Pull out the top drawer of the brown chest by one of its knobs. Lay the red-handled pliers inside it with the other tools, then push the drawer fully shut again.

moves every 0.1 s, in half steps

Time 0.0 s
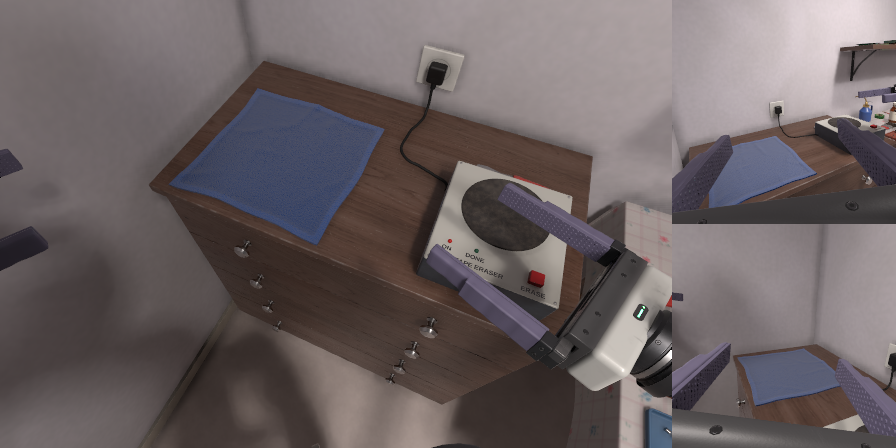C558 R537585305433507574574512566128e548605193 L423574305579507561561489422128e368620208

hold
L503504500500502503500
L508512500502502504490
L517528499502506510500
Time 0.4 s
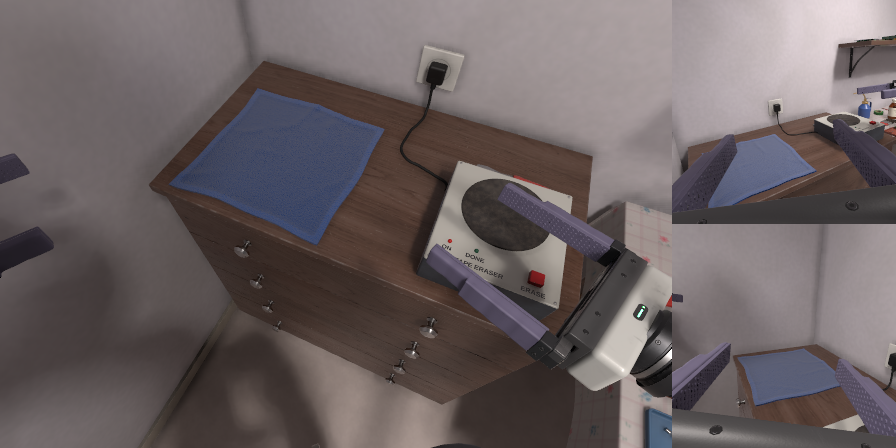C558 R537585305433507574574512566128e548605193 L424576305580509560560491421118e368620208

L527546500503510517490
L533562500505512524500
L538576500505514527490
L537582501505516530500
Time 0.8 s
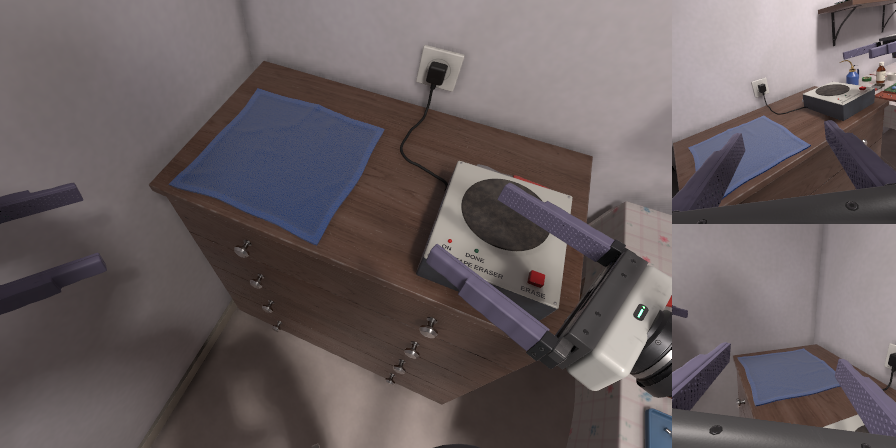C558 R537585305433507574574512566128e548605193 L431589305582519553554503416098e368620208

L531586504505518532489e501496517
L524586509505518532500
L520584513505516530490
L515582519505516530500
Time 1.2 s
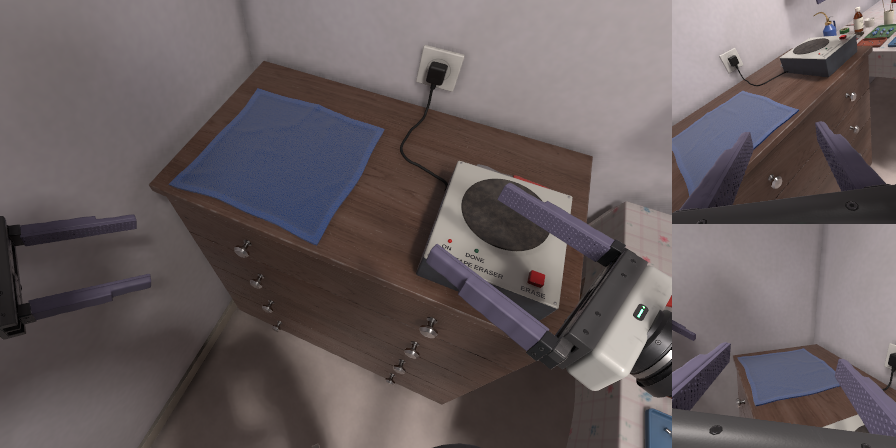C558 R537585305433507574574512566128e548605193 L437610307582538542538520409077e368619213

L509582522505518532489
L504582528505518532500
L496580534507516531490e506486544
L489578539507516531500e510486545
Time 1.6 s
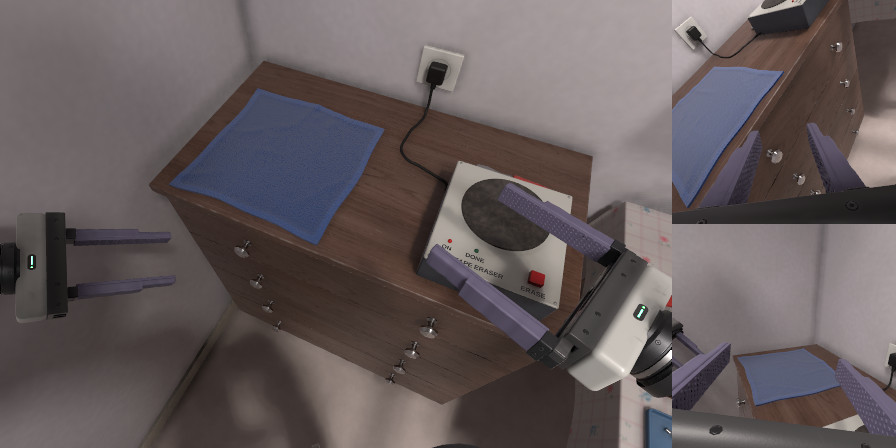C558 R537585305433507574574512566128e548605193 L438626313577553535521530407056e368615221

L487576543505516532490
L489576544505516532500
L492574544507516531500
L499570543507514531500
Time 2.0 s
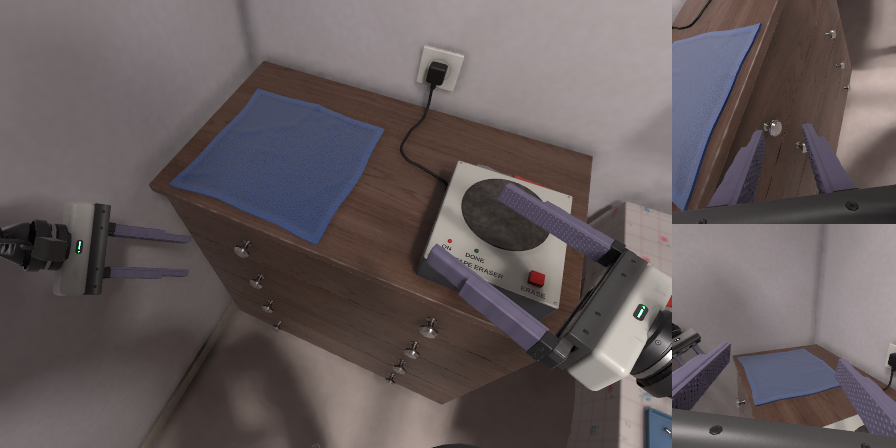C558 R537585305433507574574512566128e548605193 L435644324565571527499537407046e370611233

L510566542507514531500
L517560540505514530500
L520550535504512525497
L518534525505510518497
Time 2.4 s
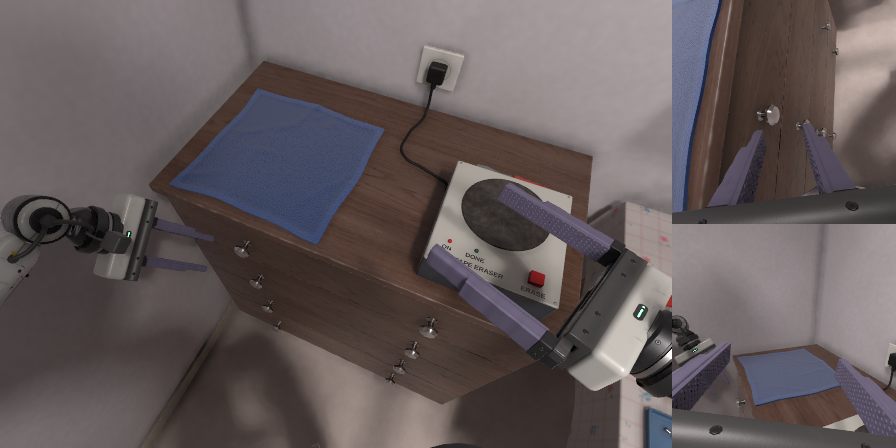C558 R537585305433507574574512566128e548605193 L439657332553582524481539410046e378606244

L513522515503506511497
L506512508502502507497
hold
hold
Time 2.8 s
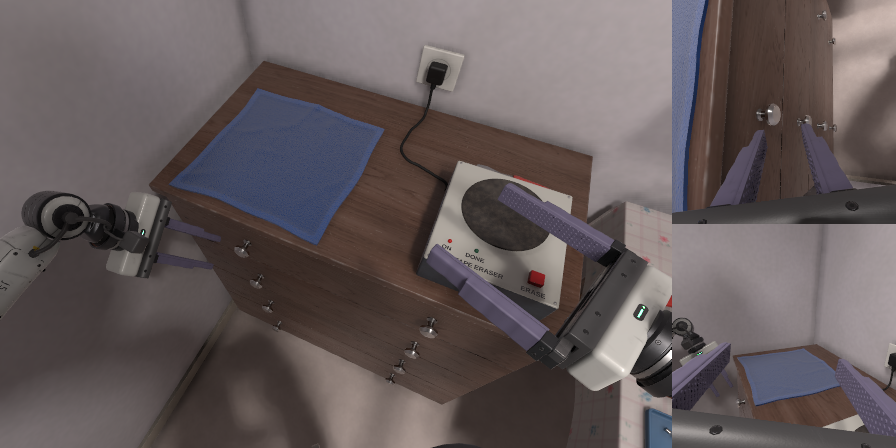C558 R537585305433507574574512566128e548605193 L441659334549584524478539411043e381604247

hold
L500500500
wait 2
L509504505500500500484
L517508511
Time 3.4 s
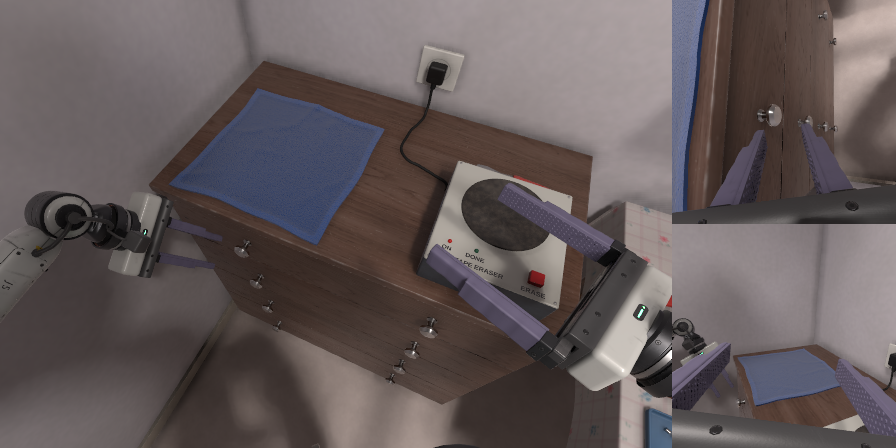C558 R537585305433507574574512566128e548605193 L442660334549584524478539411043e382604247

L529514516
L536520520
L535522521
L528520517
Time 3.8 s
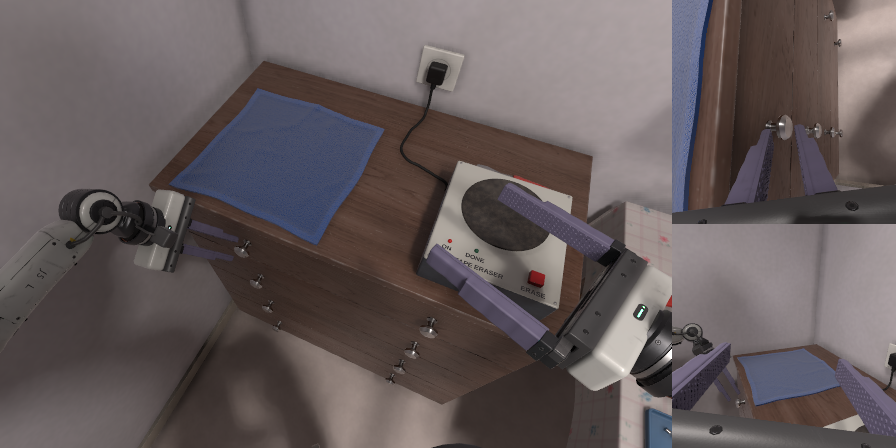C558 R537585305433507574574512566128e548605193 L448663338550584524478539411027e389602251

L519520509
L513522501
L510520501
L507516501
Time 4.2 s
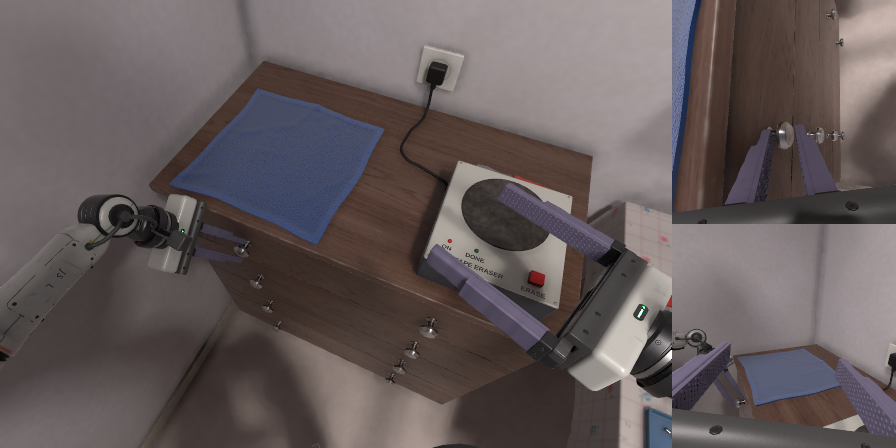C558 R537585305433507574574512566128e548605193 L452668339549584524478539411027e393601253

L506508500
hold
hold
L501502499499500499473
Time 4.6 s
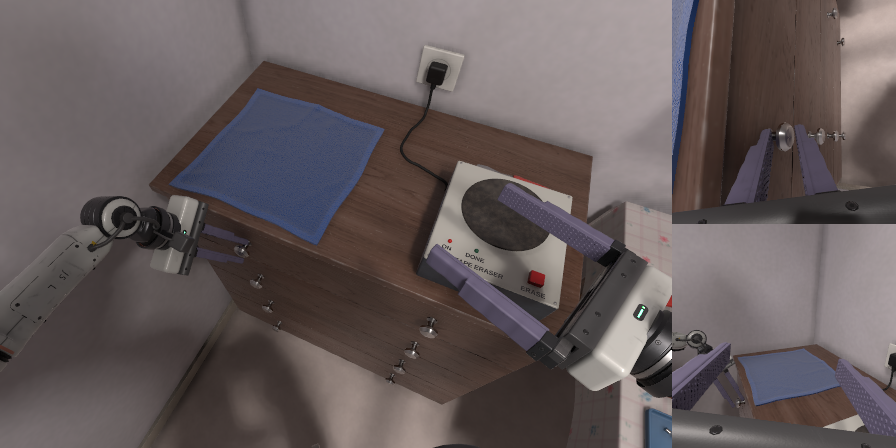C558 R537585305433507574574512566128e548605193 L452668339549583524478539411027e394601253

hold
hold
hold
L500506497
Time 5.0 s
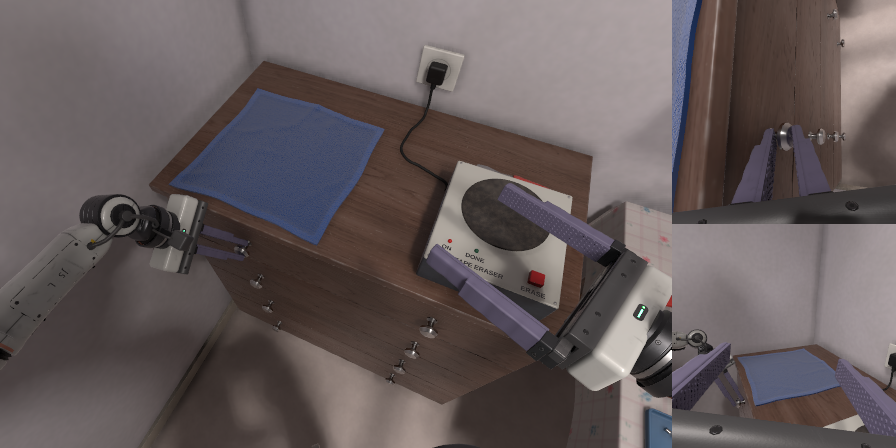C558 R537585305433507574574512566128e548605193 L452668340550583524478539411020e394601253

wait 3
L498508490499500501500
L497510483
L492514468496502502500e489522479
L484518450493504505500
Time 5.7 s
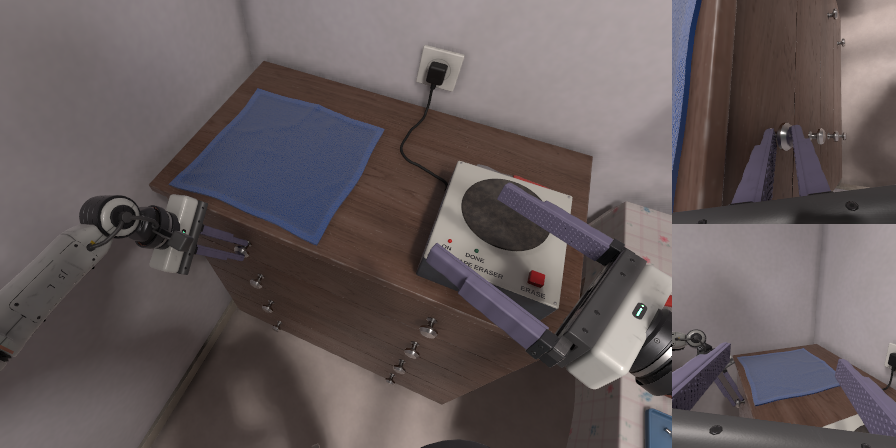C558 R537585305433507574574512566128e548605193 L452668339550583524478539411020e393602252

L476518429492504503500
L470518415
L464516404490504502500
L459516397
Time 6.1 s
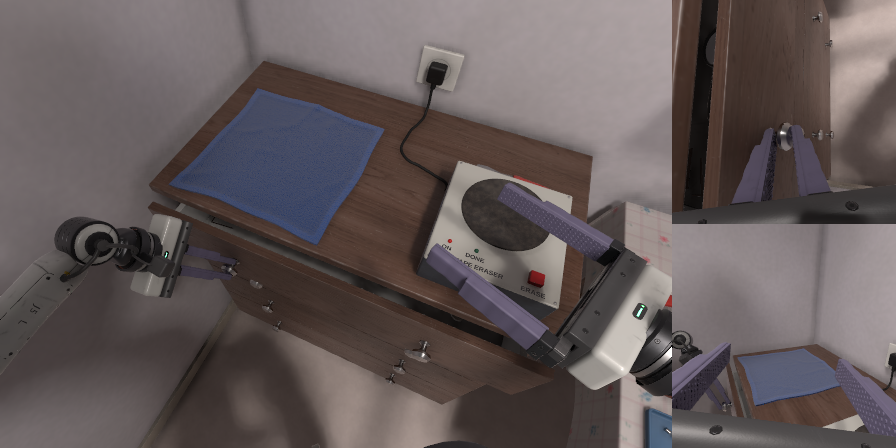C558 R537585305433507574574512566128e548605193 L446668327549584523477538411019e383609242

L456516391490504502500
L456514388e445528421
L456514388490504505500e447522421
L455514390e446514423
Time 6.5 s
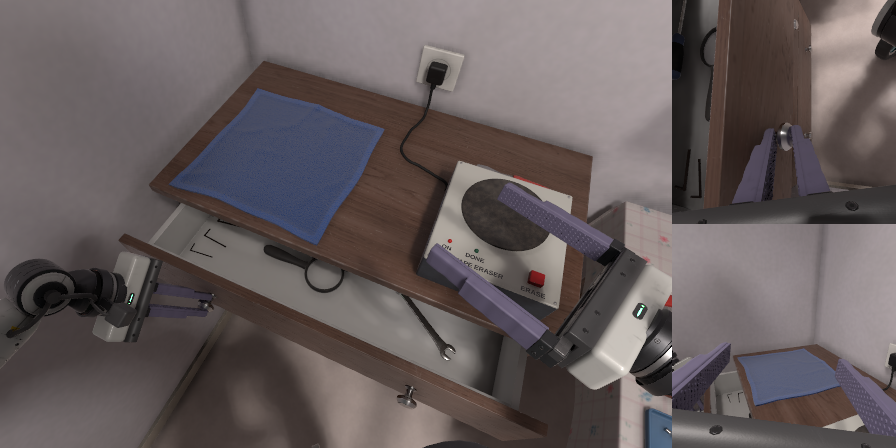C558 R537585305433507574574512566128e548606193 L438668308549585522476537410019e371615226

L455512390492504503500e447506421
L456512391490504502500
L459512400
L463512411492504503500
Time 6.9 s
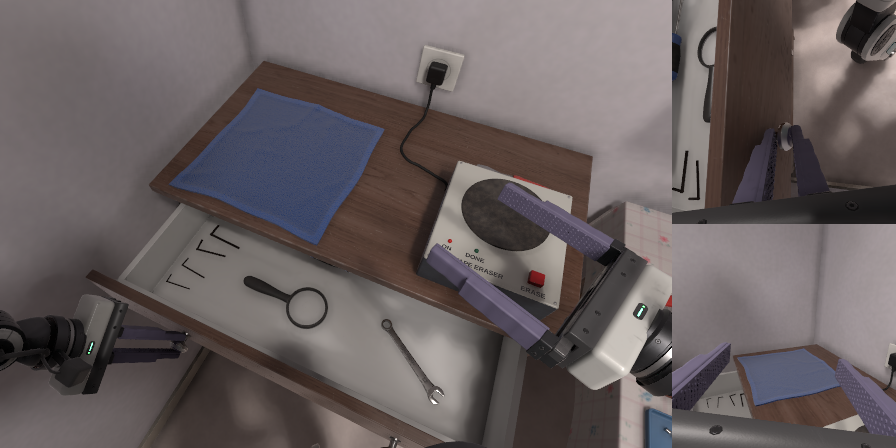C558 R537585305433507574574512566128e548606193 L429668289549585520475535410018e360615210

L470510423
L475510436
L481510450
L500500500500500500500
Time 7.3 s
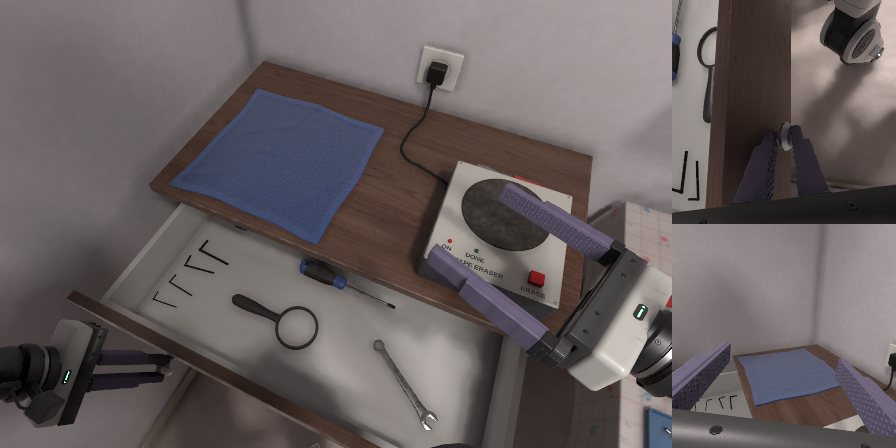C558 R537585305433507574574512566128e548606193 L426668282548585519475534410018e356614204

hold
hold
hold
hold
L505500507
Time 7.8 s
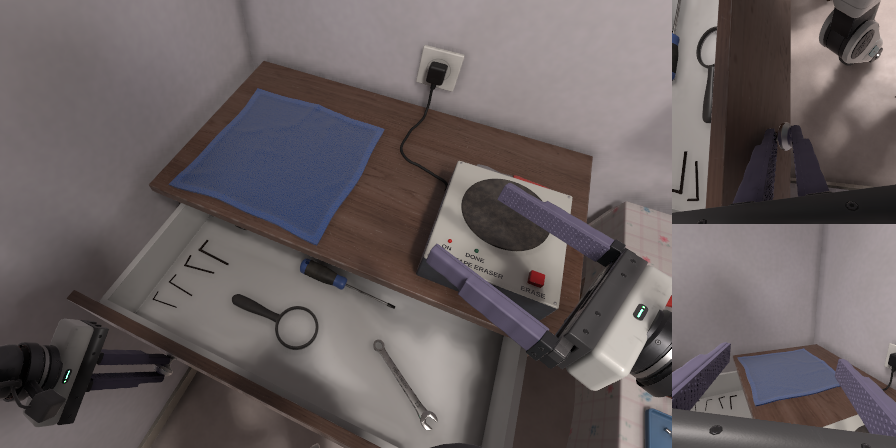C558 R537585305433507574574512566128e548606193 L426668282548586519475534409018e356614204

L508500515
L511500524
L514500529
L515498531
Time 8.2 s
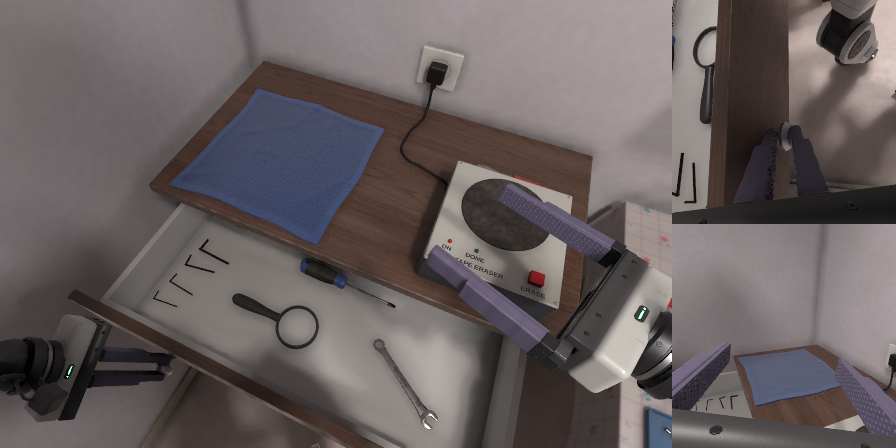C558 R537585304433507574574512566128e548605193 L426668282548587516473532409018e357614207

hold
hold
L509498519
R502502504500500500496
R502504513 L508498515
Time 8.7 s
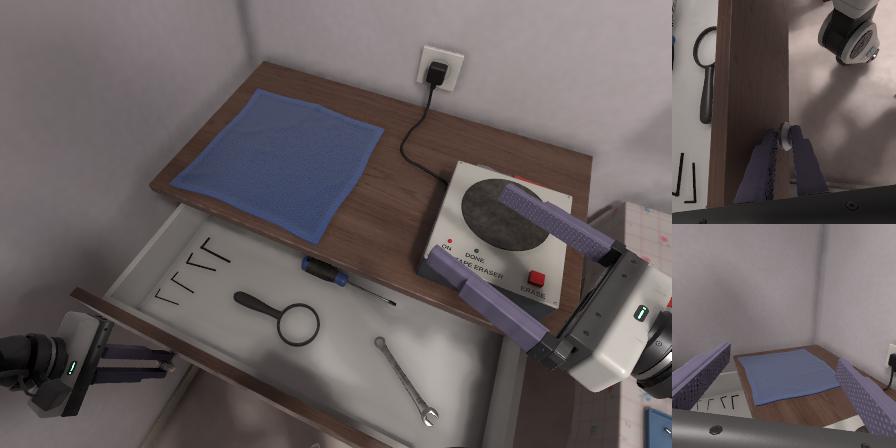C558 R537585304433507574574512566128e548606193 L427668283548587516473531409018e357614207

R501506525500500497483 L506498511
R502512545501498493500 L503498506
R504516566504498490483 L500498503
R505520583504498487500 L501498501
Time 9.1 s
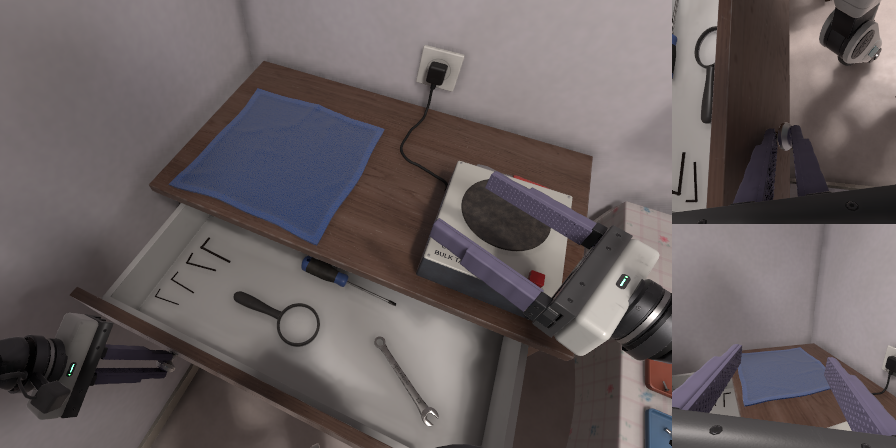C558 R537587312432509573573509567101e554607201 L427668283548586517474533409018e357614206

R506522593504498484483
R507526599504498481500
R508528600501496482483
R512530599499496480500
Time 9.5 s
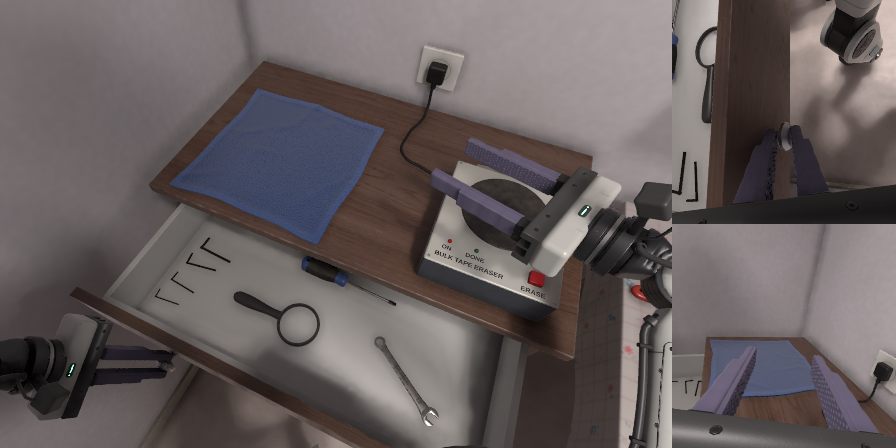C558 R539593335431516571571497570059e566606219 L426668283548586518474533409018e357614206

R515532596499496477482
R519534594496494475500
R523538593493492475487
R530542585490492472500
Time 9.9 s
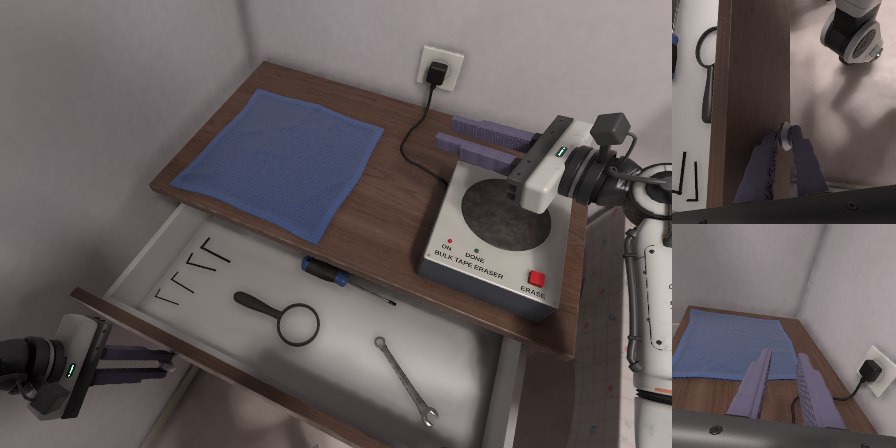C558 R542600356431530566565487575028e575599240 L426668283548586518474533409018e357614206

R538544576486492468500
R546542559485492467500
R553538543483492468500
R558532526479494470500
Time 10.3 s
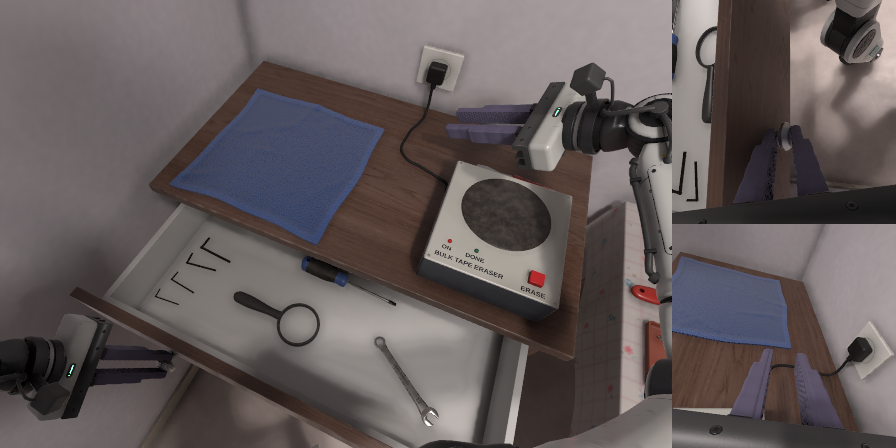C558 R550608369435549558557482580028e581584259 L426668283548586518474533409018e357614206

R563526515479494470500
R568522500479496470500
R573518492478498471500
R580514481478498471500
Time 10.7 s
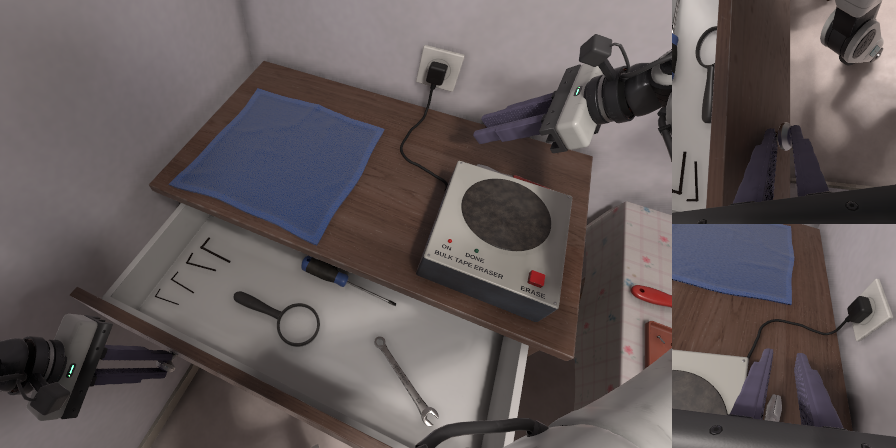C558 R566614371448574543549484586028e582568269 L426668283548586518474533409018e357614206

R585508476479498472500
R591506467479500475500
R592508463482500478500
R578528472484500479500
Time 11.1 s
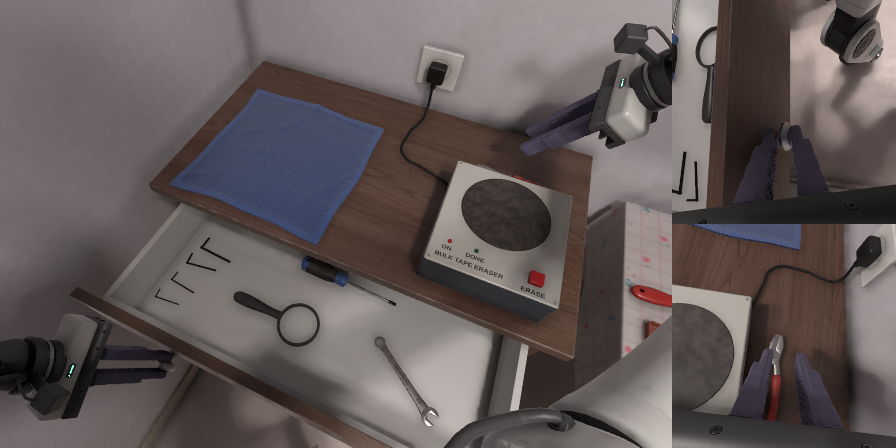C558 R586616364463587531546488588028e581563274 L426668283548586518474533409018e357614206

R558546488487500482500
R530544500491500486500
R513530504494500492500
R506514503
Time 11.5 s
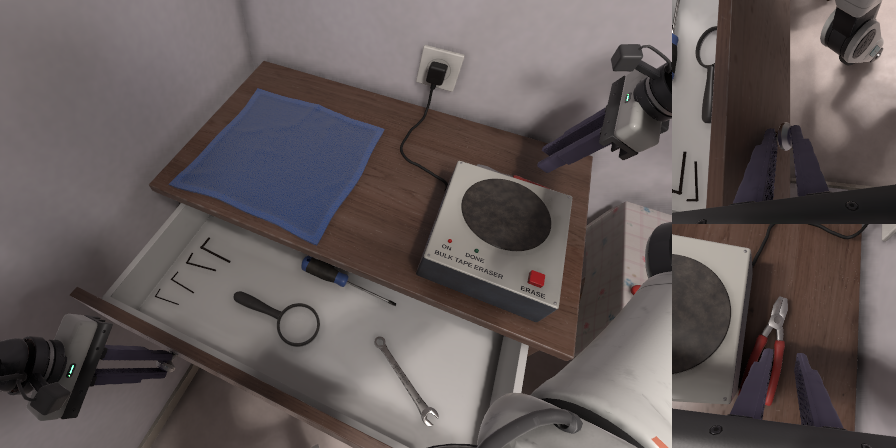C558 R595624362471593524545491589028e576565281 L426668283548586518474533409018e357614206

hold
hold
hold
R499510501
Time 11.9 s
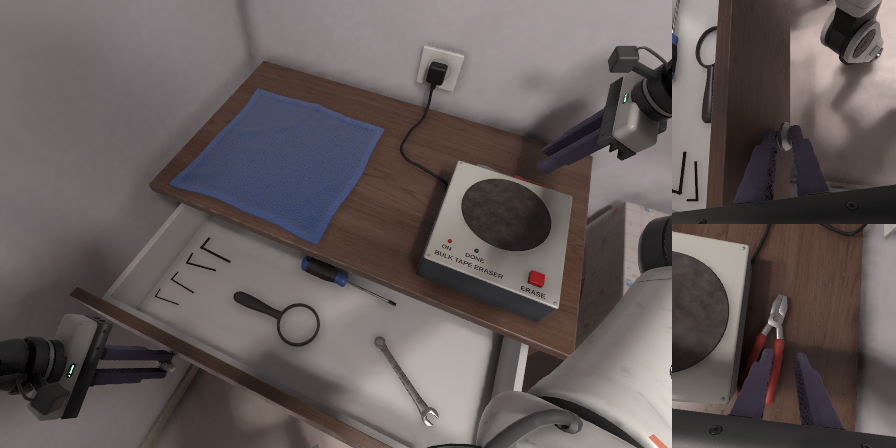C558 R595624362472593524545491589028e575565282 L426668283548586518474533409018e357614206

R497520503499500499500
R496536504
R495548506500498497500
R494548503
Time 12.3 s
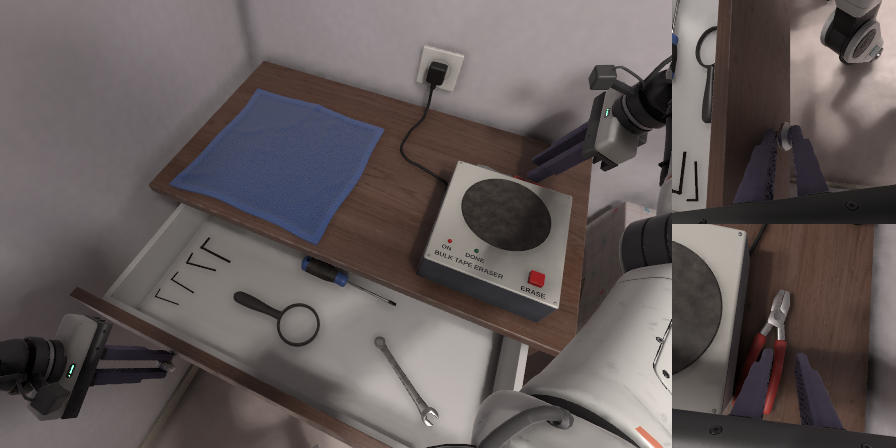C558 R594633363473593523544491589028e574567283 L426668283548586518474533409018e357614206

R497536503
R499528501
R500526500
R500522500
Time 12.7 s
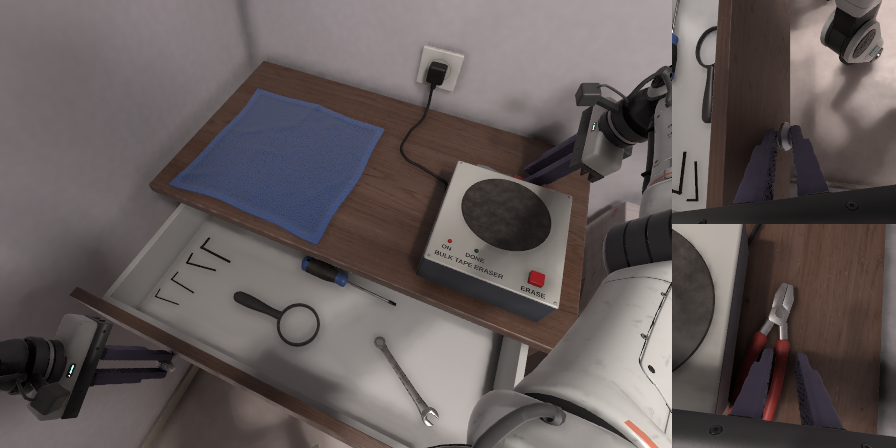C558 R594639363473593523544491589028e572570284 L426668283548586518474533409018e357614206

R500516500
R500508500
hold
hold
R500500500500500500473
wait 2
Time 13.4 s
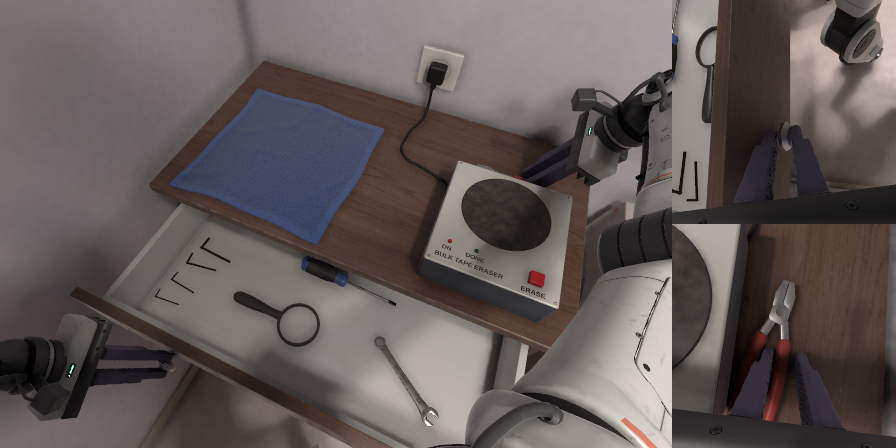C558 R593641363473593523544491589028e572571285 L426668283548586518474533409018e357614206

hold
hold
hold
hold
hold
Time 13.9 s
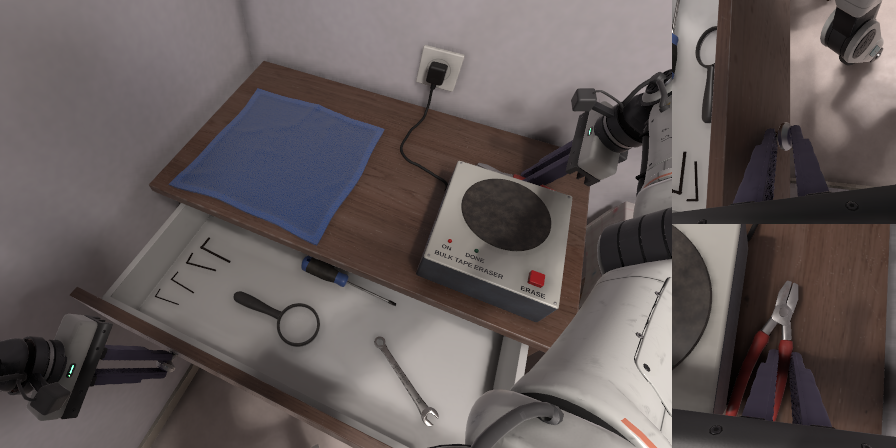C558 R593641363473593523544491589015e572571285 L426668283548586518474533409018e357614206

R501496499
R501490499
R500476500
R496460502
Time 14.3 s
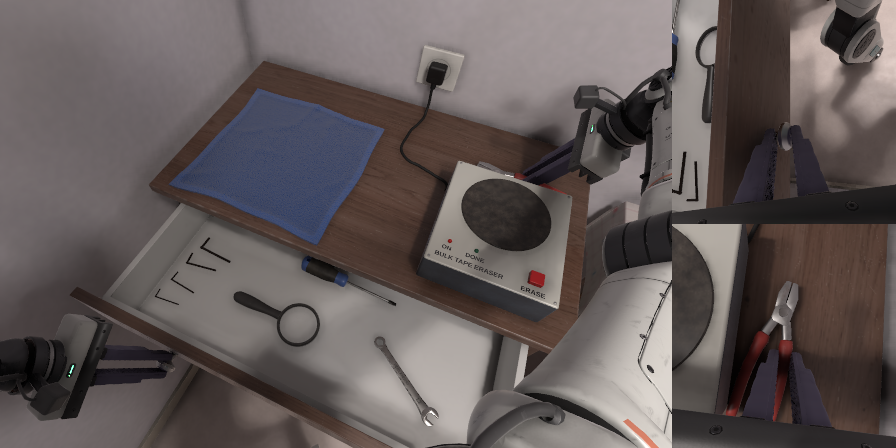C558 R594639363473594523544491589015e572570284 L426668283548586518474533409018e357614206

R493448505
R490448505
R487456505
R490470502
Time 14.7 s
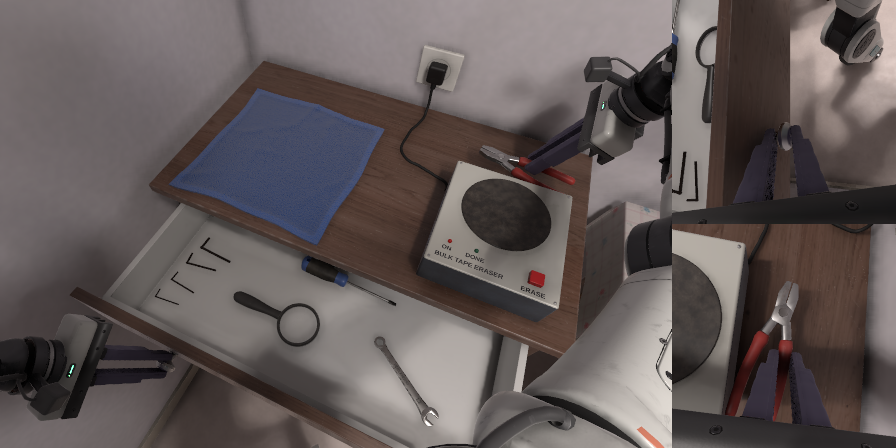C558 R592628364473594523544491589015e575567282 L426668283548586518474533409018e357614206

R494484503
hold
hold
hold
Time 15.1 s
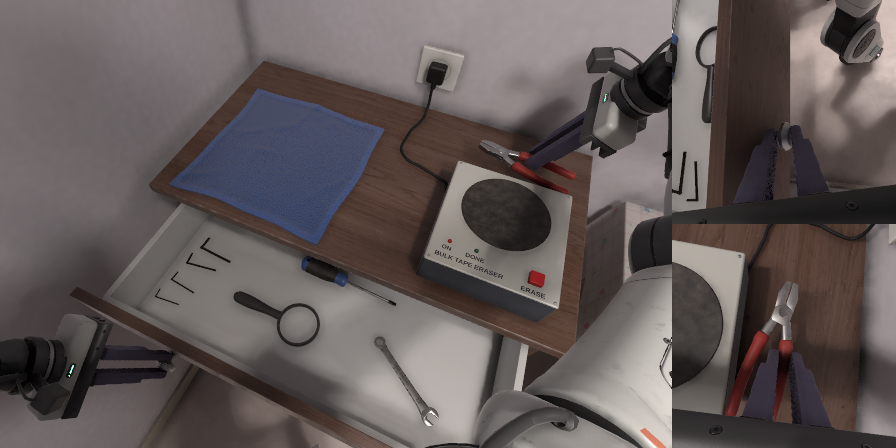C558 R591626365473593523544491589015e575566282 L426668283548586518474533409018e357614206

R499492499499496499500
R496484499499492499500
R493474499497484497500
R490466496494476497500
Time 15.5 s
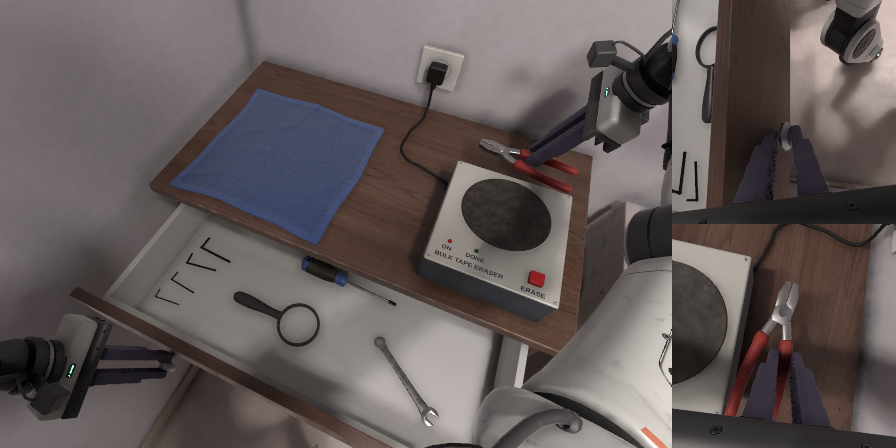C558 R590624365473594520537491592015e573565285 L426668283548586518474533409018e357614206

R480460492493470496500
R470462486493468496500
R465472479493466493500
R458480472491464495500
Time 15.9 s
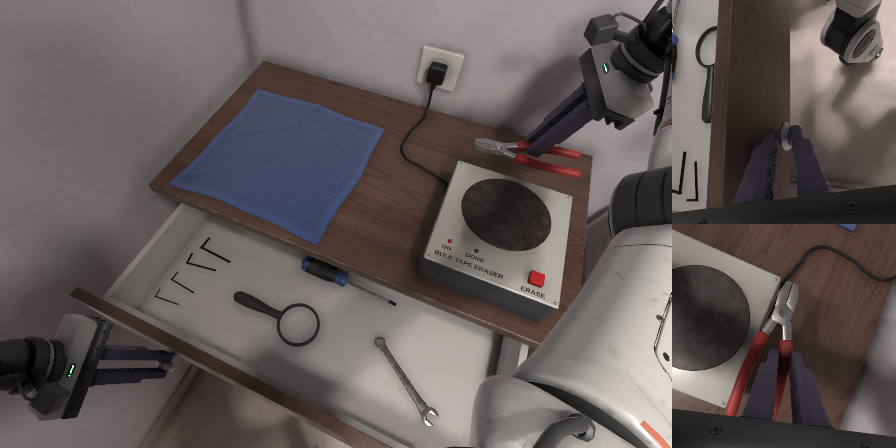C558 R584616362473596508514495599015e570561289 L426668283548586518474533409018e357614206

R452488466493464496500
R446494464493466496500
R442496457491472497500
R434496450491480497500e524512465
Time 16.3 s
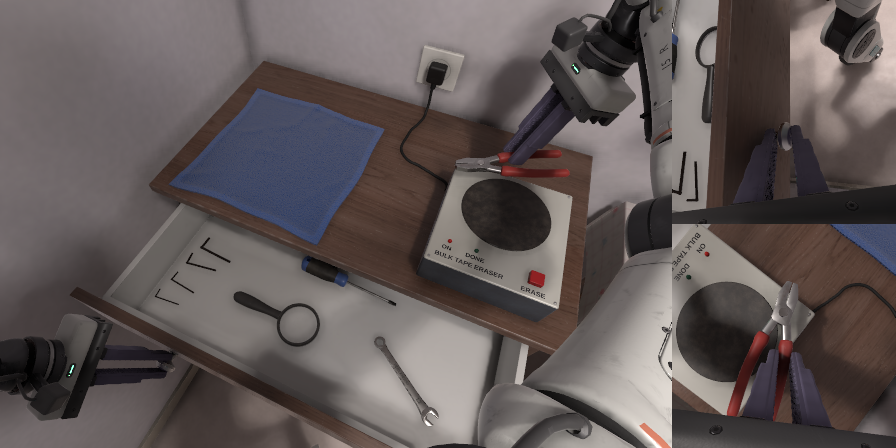C558 R574614355476597498491500600015e574563284 L426668283548586518474533409018e357614206

R430498440493490499500e535500453
R424500432492496500500e539478446
R421500429492500500500
R418500430492502500500
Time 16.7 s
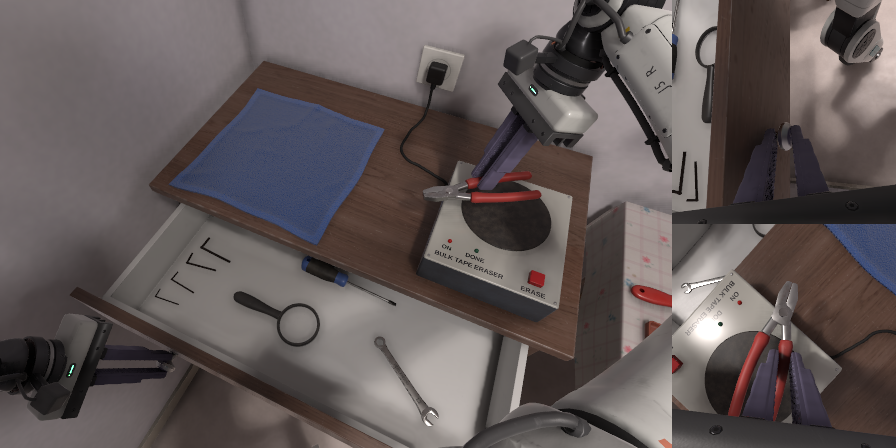C558 R556615340479597490483507598015e582559273 L426668283548586518474533409018e357614206

R418500430492502500500
R419500428490502499500
R420500431490502499500
R420502431492502500500
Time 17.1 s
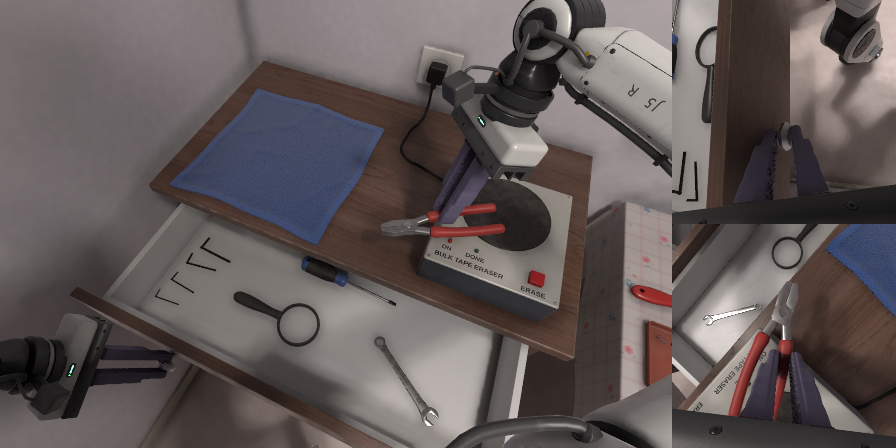C558 R539615325481597484484513598015e585550268 L426668283548586518474533409018e357614206

R420508431492502500500
R422514431492502500500
R425526433490500499500
R430540438492500500500
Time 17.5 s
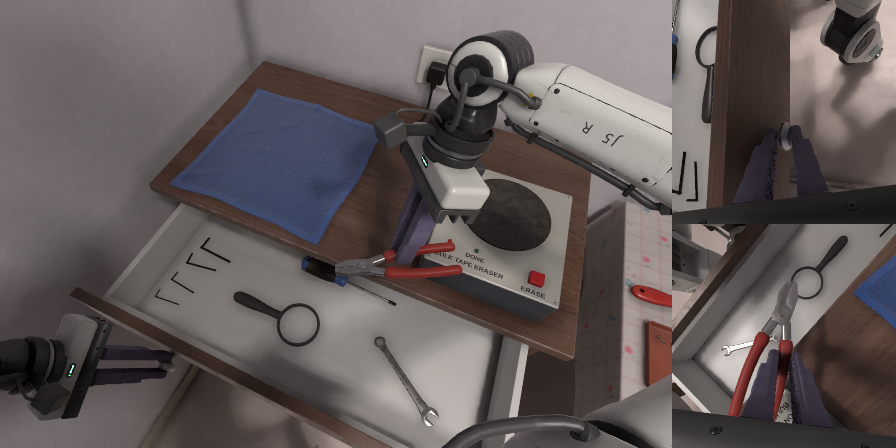C558 R524618311482596479485518597015e584553269 L426668283548586518474533409018e357614206

R434554444499502504500
R443566450509504508500
R452578458512502511500
R460586463512502511500
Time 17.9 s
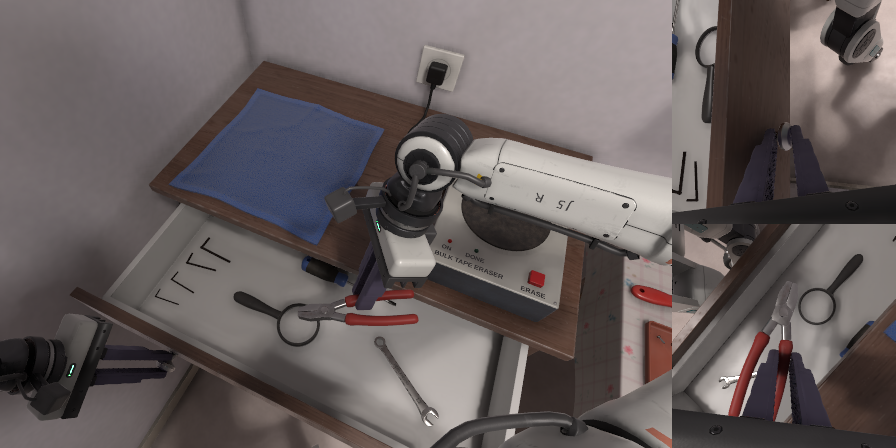C558 R510631299479596481485516598015e584554269 L426668283548586518474533409018e357614206

R468592470512502511500
R474594476512502511500
R476596475512502511500
R478594477512502508500
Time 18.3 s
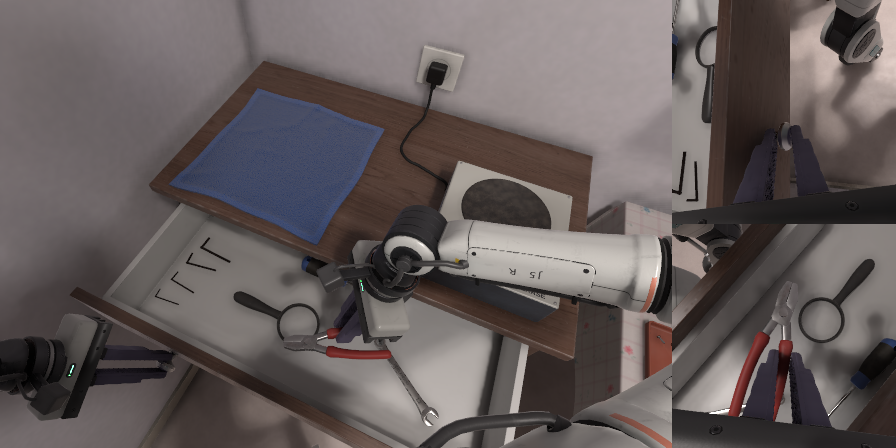C558 R502655292470595491486505599015e584561268 L426668283548586518474533409018e357614206

R479586478510502507500
R482574481510502507500
R490556488
R495538493503500503500
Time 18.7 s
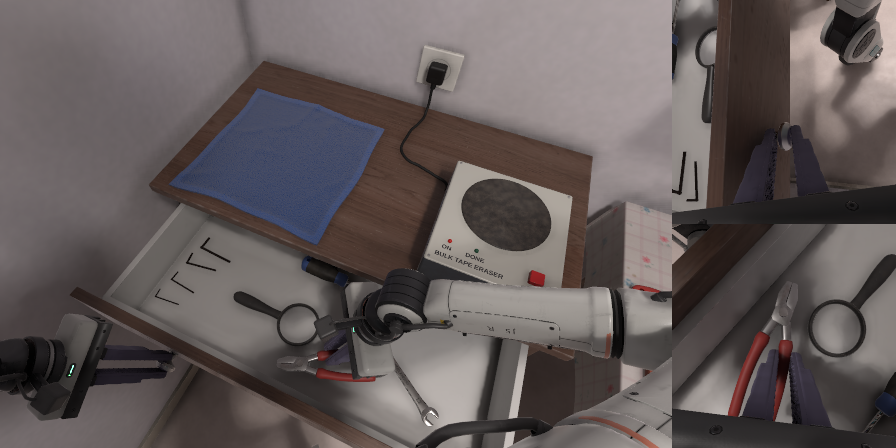C558 R498672288466594498487497599015e583572266 L426668283548586518474533409018e357614206

R497528497
R500526497
R499522499
R500518500500500500510
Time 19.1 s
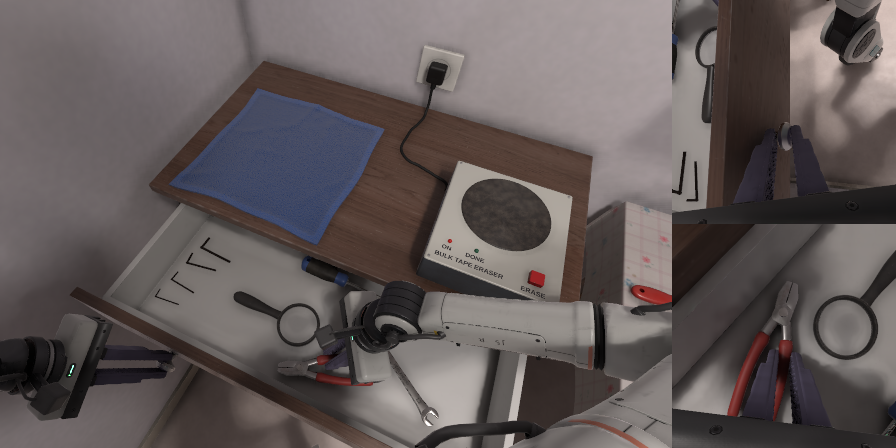C558 R498677288466594498486497599015e582577264 L426668283548586518474533409018e357614206

hold
hold
hold
hold
hold
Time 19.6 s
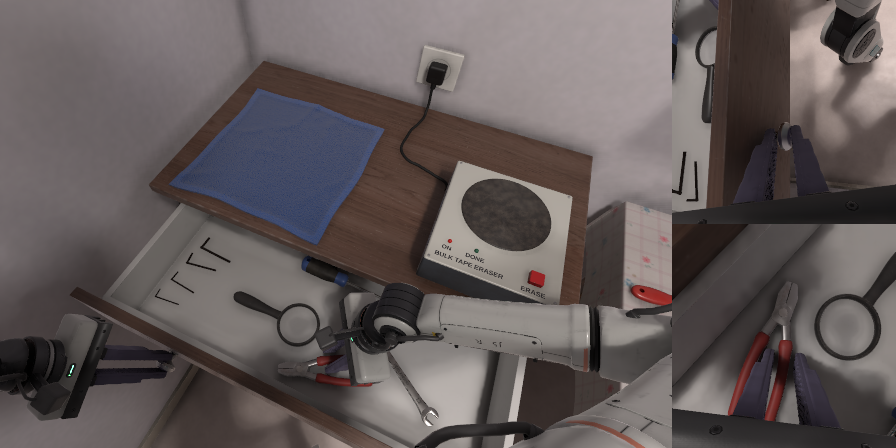C558 R498679287465594498486497599025e581578264 L426668283548586518474533409018e357614206

R503488500
R506474500
R510454501
R514432505499500499500
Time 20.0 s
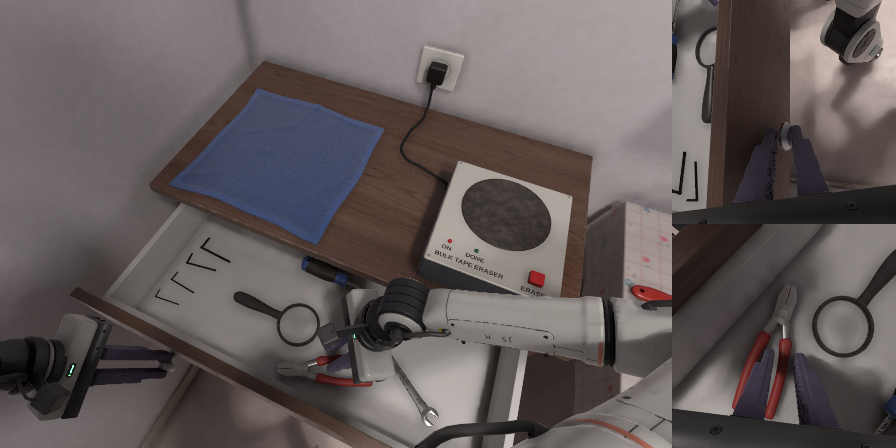C558 R499673288466594498487497599025e583572265 L426668283548586518474533409018e357614206

R519416512494500495500
R522406520488500492500
R524402525486500492500
R522404523486498492500
